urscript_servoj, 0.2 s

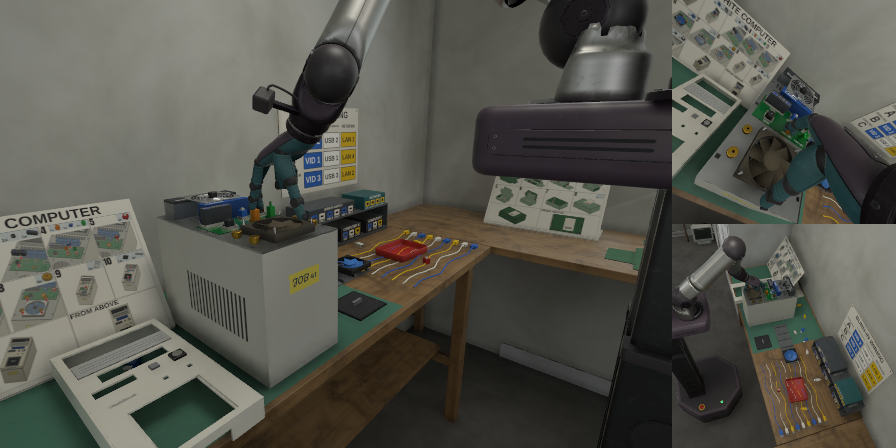R joints -1 48 40 122 64 -47 -50, 450 211 285, 0 0 -100, 100 -1 0, 96, tips 15 -13 123, 24 106 124, 6 106 125, -10 40 66, -21 40 59. Torso joints 893. Base. Camera -26 614 422, 63 -73 -26, -76 -65 0
servoj([-0.0093, 0.8345, 0.7060, 2.1210, 1.1188, -0.8157, -0.8662])
rq_move(0)
set_thumb([0.015, -0.013, 0.123])
set_index([0.024, 0.106, 0.124])
set_middle([0.006, 0.106, 0.125])
set_ring([-0.010, 0.040, 0.066])
set_little([-0.021, 0.040, 0.059])
set_torso([0.893])
set_base([0.000, 0.000, 0.0000])

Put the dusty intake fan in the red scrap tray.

servoj([-0.0248, 0.8979, 0.6812, 2.1111, 1.0468, -0.8414, -0.8116])
set_thumb([0.015, -0.012, 0.123])
